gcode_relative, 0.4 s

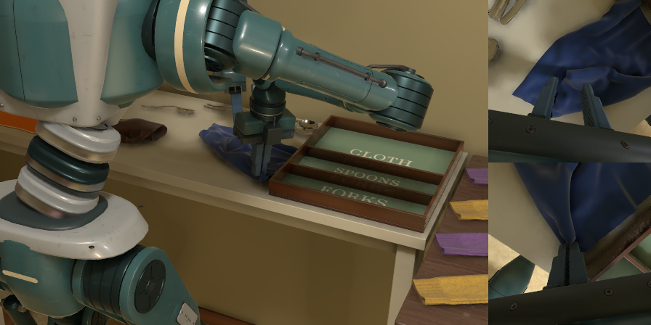R 329 -197 26, 0 10 -100, 73 -68 -6, 3. L 475 -91 61, -1 -10 -99, -92 -40 6, 33. Base. Camera -886 -650 719, 82 33 -46, 38 -93 1

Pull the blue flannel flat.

T1 G91 G1 X0.0 Y0.0 Z0.0 A0.0 B0.0 C0.0 S0.0
T2 G91 G1 X-1.6 Y-4.8 Z0.5 A0.1 B0.2 C0.8 S33.0
